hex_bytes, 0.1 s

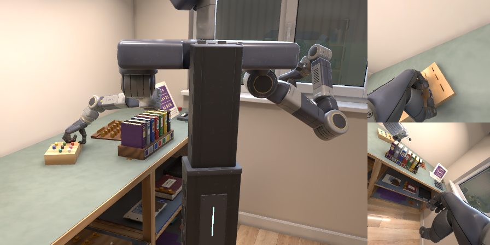R 437 300 1458, -2 99 14, -72 -11 68, 50, tips 15 14 124, 21 79 125, 4 79 125, -13 80 122, -27 82 109. L -510 569 1552, -2 100 0, 99 2 13, 14, tips 17 -26 106, 18 -67 106, 6 -43 74, -10 -40 66, -21 -39 59. Base. Camera 590, 0 28 96, 100 -2 0

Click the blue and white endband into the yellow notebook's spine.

8008008008008008007AE800800800800800800800800800800800800800800800800800800800800800EAA8077DF80080381B7FF800800800800800800800800800800800800
